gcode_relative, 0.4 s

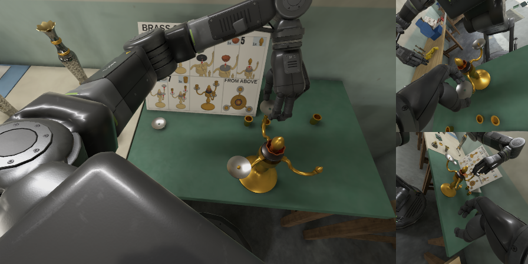R 353 -258 222, 0 0 -100, 21 98 0, 34, tips 14 23 124, 24 71 125, 7 71 125, -10 40 66, -21 39 59. L 429 78 213, 0 0 -100, 72 69 0, 45, tips 15 -17 124, 24 -76 126, 6 -77 125, -10 -42 56, -22 -42 51. Base. Head 35 57. Camera 68 39 609, 41 32 -85, 58 -82 -2

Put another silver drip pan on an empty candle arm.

T2 G91 G1 X-0.5 Y1.2 Z-11.1 A0.2 B0.8 C0.0 S30.5
